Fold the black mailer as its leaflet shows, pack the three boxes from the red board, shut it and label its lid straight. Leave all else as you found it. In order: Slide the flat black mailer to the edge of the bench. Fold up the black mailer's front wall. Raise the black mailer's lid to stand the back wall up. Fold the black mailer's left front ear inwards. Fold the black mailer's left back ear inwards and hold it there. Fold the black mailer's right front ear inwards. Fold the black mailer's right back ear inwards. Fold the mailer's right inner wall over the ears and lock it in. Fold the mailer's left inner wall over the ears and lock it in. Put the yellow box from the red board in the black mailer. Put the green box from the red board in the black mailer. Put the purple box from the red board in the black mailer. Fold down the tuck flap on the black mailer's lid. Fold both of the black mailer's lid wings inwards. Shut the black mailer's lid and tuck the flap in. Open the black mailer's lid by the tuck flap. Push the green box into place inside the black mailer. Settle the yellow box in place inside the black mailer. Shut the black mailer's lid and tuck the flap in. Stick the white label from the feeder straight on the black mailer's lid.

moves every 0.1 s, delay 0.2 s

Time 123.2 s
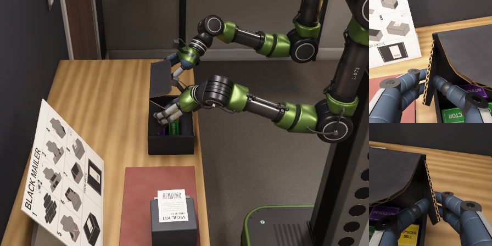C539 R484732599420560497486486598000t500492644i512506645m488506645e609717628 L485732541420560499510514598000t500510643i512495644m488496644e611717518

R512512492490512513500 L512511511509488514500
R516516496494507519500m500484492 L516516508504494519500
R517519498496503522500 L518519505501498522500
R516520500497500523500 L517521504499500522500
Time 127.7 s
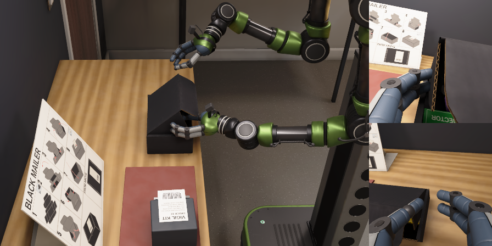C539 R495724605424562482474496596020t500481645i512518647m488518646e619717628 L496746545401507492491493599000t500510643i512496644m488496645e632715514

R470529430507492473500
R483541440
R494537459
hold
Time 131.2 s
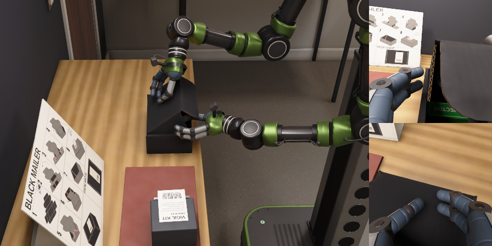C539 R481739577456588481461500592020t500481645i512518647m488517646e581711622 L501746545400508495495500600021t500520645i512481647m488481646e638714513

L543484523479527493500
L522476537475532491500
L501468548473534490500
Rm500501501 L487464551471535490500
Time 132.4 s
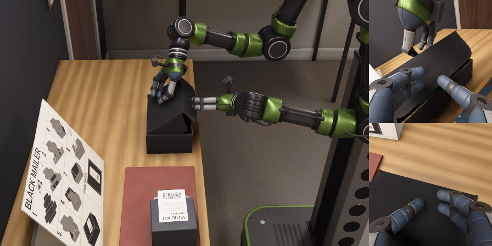C539 R482740577456588481461500592020t500481645i512518647m488518647e582712622 L515738566415531543552540575020t500520645i512482647m488483646e638714514

R505506501m500501500 L492513500m500498501
R506507501 L495508500
R506508501 L503504499m500497501
R507510501m500501500 L511501498
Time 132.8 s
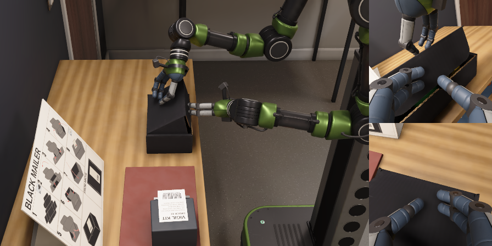C539 R483741577456588481461500592020t500481645i512518647m488518647e583712622 L512743566415531543552540575020t500520645i512482647m488484646e635715515

R508511501 L523495492m500496501
R508511501 L533488484
R507511501 L532486483m500499500
R506511501 Lm500501500
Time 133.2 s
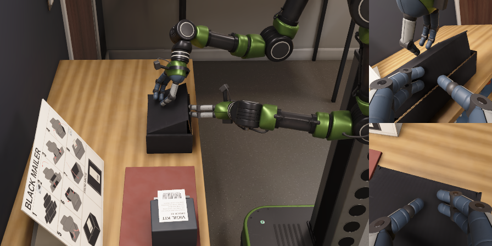C539 R484743578456588481461500592020t500481645i512518647m488519646e584712622 L514744566415531543552540575021t500520645i512482647m488482647e637714515

R505512501
R504513501 L504498499
R504515501m500500501
R505517501
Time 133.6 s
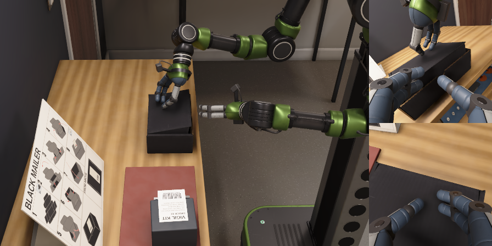C539 R485745578456588481461500592020t500481645i512518647m488519646e586713623 L522741561415531543553540575021t500520645i512482647m488481647e645712515

R505518500500500498500
R505517500m500501503
R506510500
R506500500m500501504
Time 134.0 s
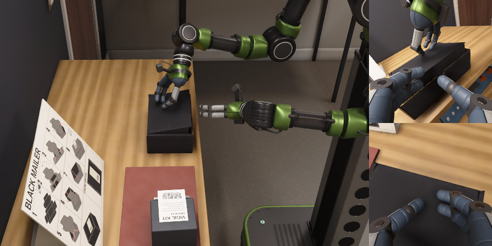C539 R485746578455587482461499592020t500481645i512518647m488518644e586713623 L522741561415531543553540575021t500520645i512482647m488482647e645712515

R504484502497503490500m500502504
R502468505492508481500m500501504
R495457516489513474500
R489454529487515469500m500499499
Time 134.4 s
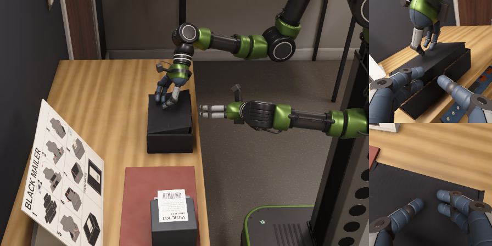C539 R486745578457588482461500592020t500481645i512518647m488518647e586713622 L522741561415531543553540575021t500520645i512482647m488482647e645712515

R485461543487516467500
R482469551486515467500m500499498
R485478544489512474500
R491486529493508483500
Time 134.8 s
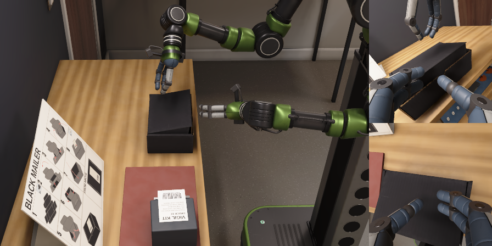C539 R484733584480595474477521595020t500481645i512518647m488518648e574709624 L522741561415531543553540575021t500520645i512482647m488482647e646712515

R497493514
hold
hold
hold
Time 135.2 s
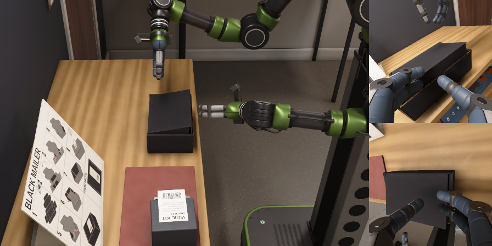C539 R481728595498594465493535594020t500481645i512518647m488518647e565704629 L521741561415531543553540575021t500520645i512482647m488482647e646712515

hold
hold
R508502485
R517505471
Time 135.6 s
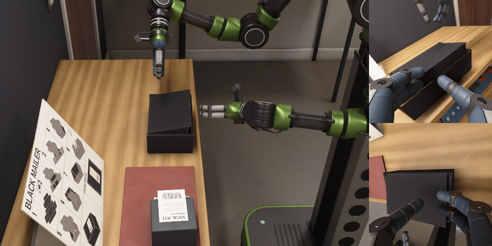C539 R481728595499594465494535594020t500481645i512518647m488518647e564704629 L522741561415531543553540575021t500520645i512482647m488482647e646712515

R524507457500501500500
R528509452
R528513452500502500500
R528518455
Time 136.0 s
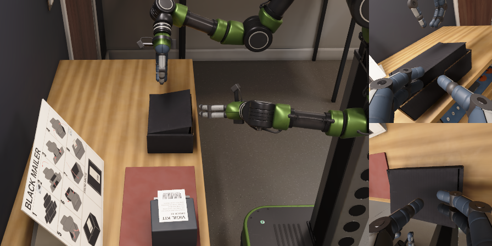C539 R485729587498594465495534594020t500481645i512518647m488518647e567705627 L521741561415531543553540575021t500520645i512482647m488482647e646712515

R524528465
R520536477500502500500
R514531488
R509520495
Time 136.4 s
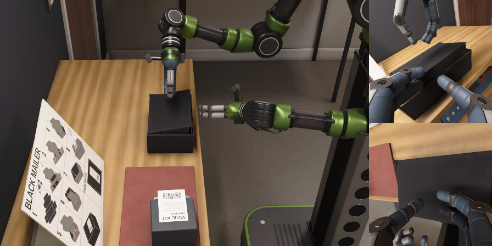C539 R492735574498594466496534594020t500481645i512518647m488518647e574709623 L522741561415531543552540575021t500520645i512482647m488482647e646712515

hold
hold
hold
hold
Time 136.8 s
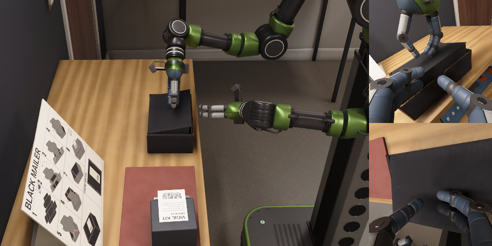C539 R494742572498594466497534594020t500481645i512518647m488518647e579711622 L522741561415531543553540575021t500520645i512482647m488482647e646712515

R501500500
R501502500
R502504500
R502506501
R503507501
R503509501m500501500
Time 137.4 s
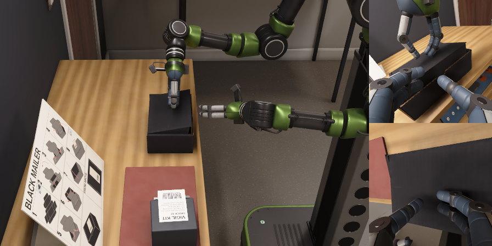C539 R494742572498594466497534594020t500481645i512518647m488518647e579711622 L522741561415531543553540575021t500520645i512482647m488482647e646712515

R504510500
R501498500m500504502
Rm500506503
R501496499m500508504
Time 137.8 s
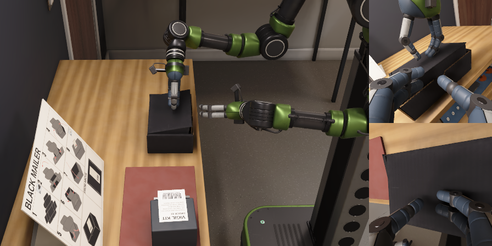C539 R495744572497594466497534594018t500481645i512518647m488514644e579711623 L522741561415531543553540575021t500520645i512482647m488482647e646712515

Rm500507503
Rm500507503
Rm500507502
R501495502m500507502 L500499496501500498500t500507500i500492500m500492500
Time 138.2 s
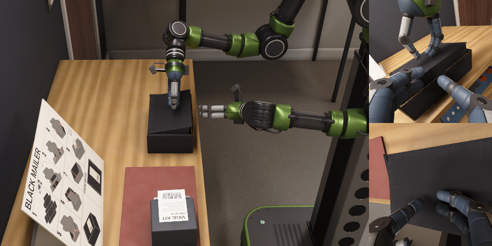C539 R495743572498594466497534594019t500481645i512518647m488516646e579711622 L522741561415531543552540575021t500520645i512482647m488482647e646712515

R501485503m500507502 L499498485502501495500t500516500i500484500m500484500
R500481513497499500500m500507502 L497497474503501492500t500523500i500477500m500477500
R497484531491499500500m500501500 L496497466504501490500t500522500i500478500m500478500
R494493549485499500500m500497499 L496498463505501488500t500514500
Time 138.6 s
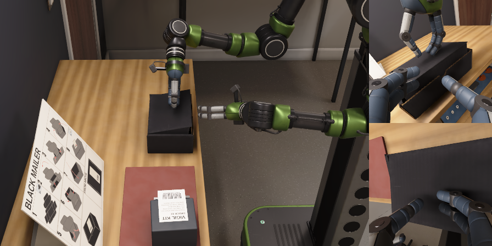C539 R495741572498594466497534594022t500481645i512518647m488522648e579711623 L521741559416533544554538575042t500530646i512472647m488472647e645712516

R493501561482499499500m500496498 L496498462505501488500
R492507567480499499500 L495500462505501488500
R492511567479499499500m500498499 L493501462505501488500
R492519561479500499500m500499500 L492504462505501488500
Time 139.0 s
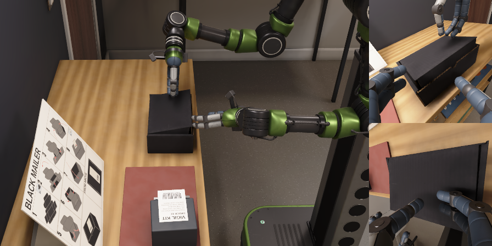C539 R493739588498587451496549587020t500481645i512518647m488519647e579711629 L519740547422541547559526576077t500548646i512454647m488454647e638714522

R493531547479500499500 L490506463505501488500
R495538531482500500500 L487509465505501488500
R498536516 L483511468505501488500
R500527507 L478513476505502488500
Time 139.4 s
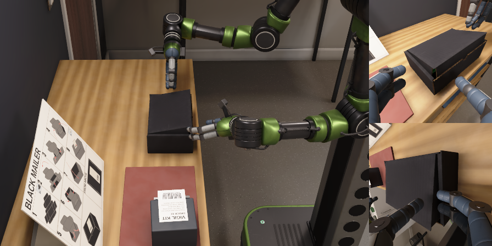C539 R491745603499576435496565576020t500481645i512518647m488518647e577710635 L516742537427548549562516576077t500548646i512454647m488453647e630716522

R502519502 L473514486505502488500
R502513501500500500500 L475512494504501490500
L482508499
hold
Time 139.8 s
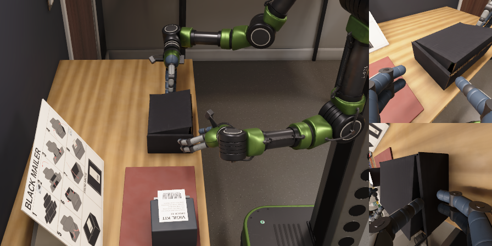C539 R491753605498570429496571570020t500481645i512518647m488518647e574708638 L509746530435554553565504576077t500548646i512454647m488453647e617717518

hold
R501502499
Rt500502500
Rt500503500
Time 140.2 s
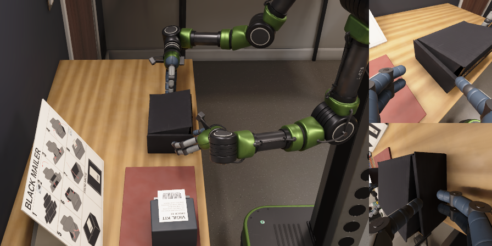C539 R491754606498570429495571570022t500479646i512518647m488518647e573708638 L506748531437556554565500576077t500548646i512454647m488453647e611717516

hold
hold
Rt500504499 L500500499
hold
hold
Rt500504499
Rt500505499
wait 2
R501503499501499500500 L496500506
R500504499t500505499 L493501512500499500500
R500505500 L491501515
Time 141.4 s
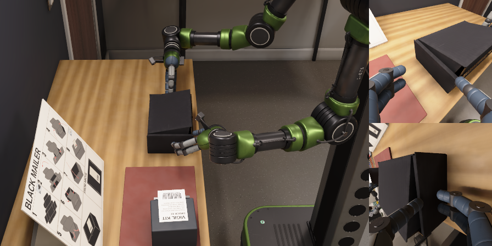C539 R491754606498570428495571570021t500480646i512518647m488518647e573708638 L506748530437556554565500576077t500548646i512454647m488453647e611717516

Rt500506499 L491500513
L494496508
L495491504
Rt500508498 L496486502
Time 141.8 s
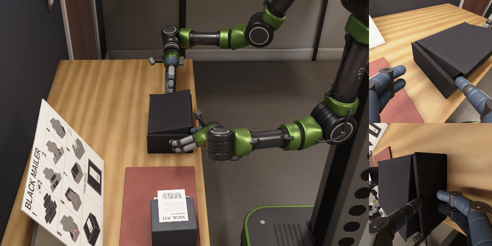C539 R491754606499570428494572570022t500479646i512518647m488518647e572707638 L504748534437556553565500576077t500548646i512454647m488453647e610717516

L495481502
L493477501t500502500
Rt500508498 L491472501
Rt500509498 L489470500t500503500
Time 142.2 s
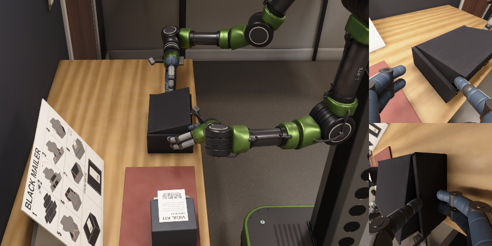C539 R491754606499570428494572570022t500479646i512518647m488518647e572707638 L502745535437556554565500576076t500547646i512454647m488453647e609717516

L487470500
L485471500
Rt500509498 L484474500
L484477499t500503500
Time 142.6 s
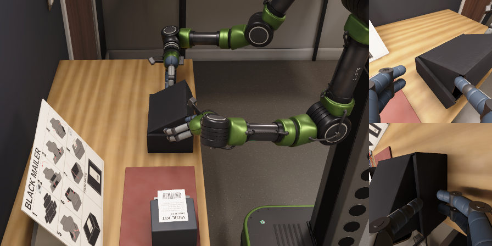C539 R491754606499570428494572569022t500479646i512518647m488518647e571707638 L499737535437556553565500576077t500547646i512454647m488453647e605716515

Rt500510498 L486481499
L488485500t500503499
Rt500510497 L491489499t500502499
L498491496
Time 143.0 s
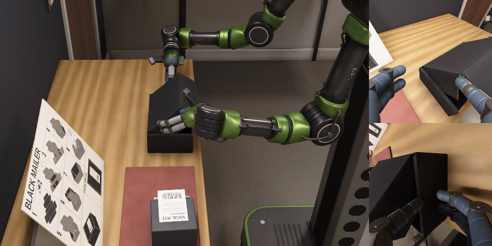C539 R491754606499569428494572569021t500480646i512518647m488518647e571707638 L495730535437556553565500576078t500549646i512454647m488453647e600715514

L506494491500498499500
L515503486500490494500t500501500
L523515483499480489500t500499501
L527524482499472484500t500498501
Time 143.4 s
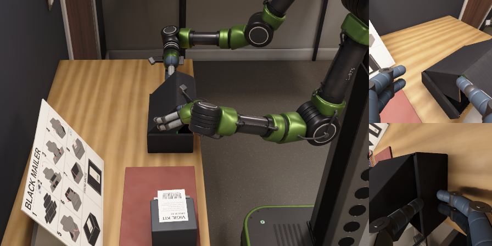C539 R491754606499569428494572569021t500480646i512518647m488518647e572707638 L493726534437556553564500576079t500550645i512454647m488453647e598715513

L529529485498468482500
L528531490499466482500t500499500
L525533496498466482500
L521535503499467483500
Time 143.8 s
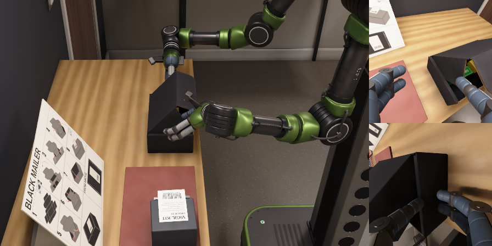C539 R491754606499569428494572569021t500481645i512518647m488518647e572707638 L500732528434565537545494589078t500549646i512454647m488453647e609717516

Rt500510497 L517535509499471484500
L512527509499479489500
hold
hold
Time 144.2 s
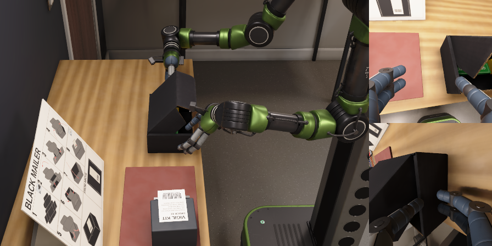C539 R491754606499569428494572569021t500480645i512518647m488518647e571707638 L506743527439578513510491599078t500548646i512454647m488453647e622717519

hold
hold
hold
hold
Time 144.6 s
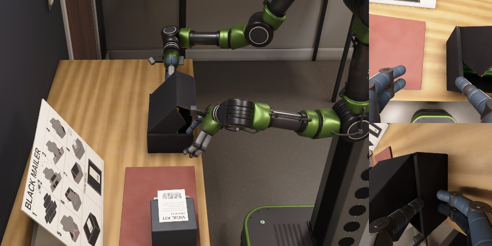C539 R491754606499569428494572569020t500481645i512518647m488518647e571707638 L508747528442581506499492600078t500548646i512454647m488453647e625716519

hold
L500500501
Rt500511498 L499500501
hold
hold
Rt500511497 L500500500
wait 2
L498501510498500499500
Rt500511496 L495504521497499499500
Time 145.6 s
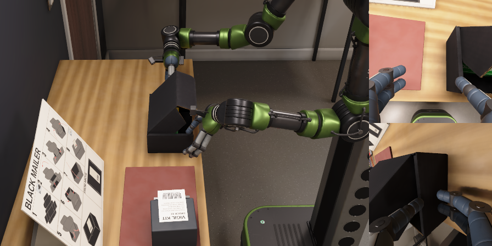C539 R491754606499569428494572569020t500481646i512518647m488518647e571707638 L508747528442581507500492600078t500548646i512454647m488453647e625716519

L491508528
L489514528498499500500
L486520523
L484525516
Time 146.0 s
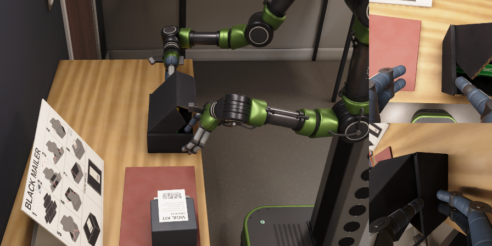C539 R491754606499569428494572569020t500481645i512518647m488518647e571707638 L506749535443582504499494600078t500548646i512454647m488453647e624717518

L481527509
L481528503
L483524500
L487520499
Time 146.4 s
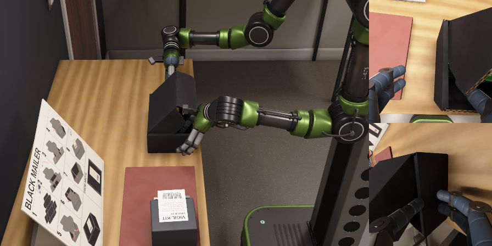C539 R491754606499569428494572569020t500481645i512518647m488518647e571707638 L502756539442582503498495600078t500548646i512454647m488453647e621717518

L492516499
L496513499
L498509499
L499505500
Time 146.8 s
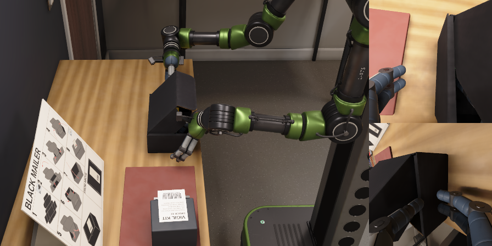C539 R491754606499569428494572569020t500481645i512518647m488518647e571707638 L498762539442582503499495600078t500548646i512454647m488453647e617717518

L500503503
L500502506
L500502509
Rt500510497 L500502511
